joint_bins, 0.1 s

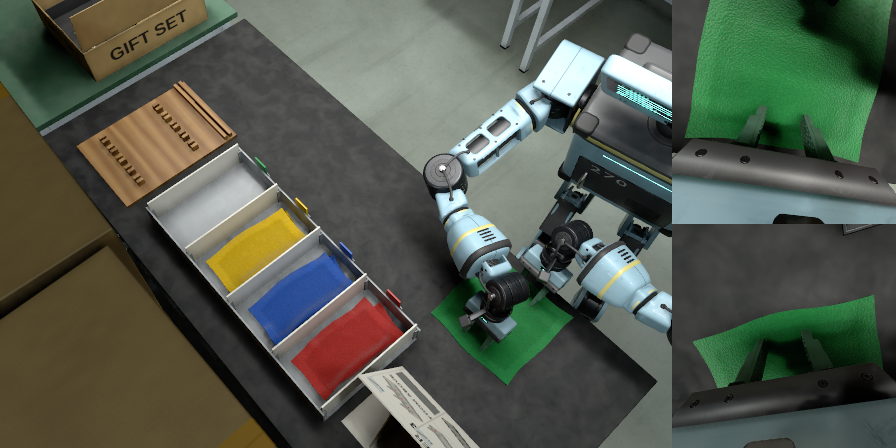R joints 95 23 -79 88 61 -89 75, 568 -107 7, 20 -4 -98, -22 -98 -1, 48. L joints 102 5 -99 112 50 -88 97, 398 -66 8, 40 -9 -91, -22 -98 1, 48. Torso joints 425. Base. Camera 1194 -55 1479, -40 -30 -87, -60 80 0

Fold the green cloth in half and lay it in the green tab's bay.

128 128 128 128 128 128 128 88 128 128 128 128 128 128 128 107 128 128 128 128
